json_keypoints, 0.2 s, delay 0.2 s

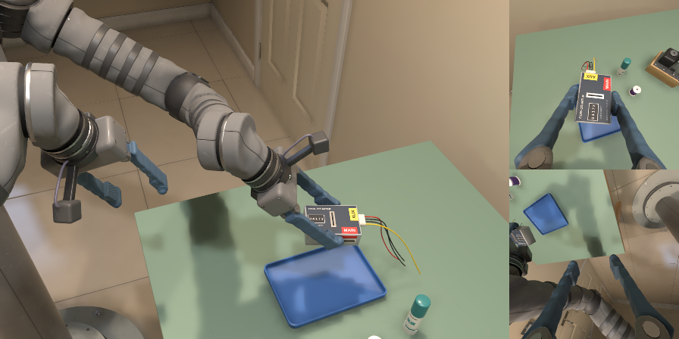R 422 54 273, 9 43 -90, -82 -48 -32, 61. L 693 200 177, 59 32 -74, 39 -92 -10, 59. Camera 793 -335 807, -30 66 -69, 91 42 1
{"right": {"points": [410.4, 2.3, 380.3, 454.6, 73.6, 285.5, 388.5, 35.1, 260.0]}, "left": {"points": [622.1, 160.7, 266.5, 707.8, 163.2, 173.6, 677.2, 235.9, 181.2]}}

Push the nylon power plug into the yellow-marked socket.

{"right": {"points": [410.2, 2.2, 380.1, 454.4, 73.6, 285.4, 388.3, 35.1, 259.8]}, "left": {"points": [641.4, 140.2, 192.5, 724.3, 169.8, 103.9, 677.9, 221.0, 104.5]}}
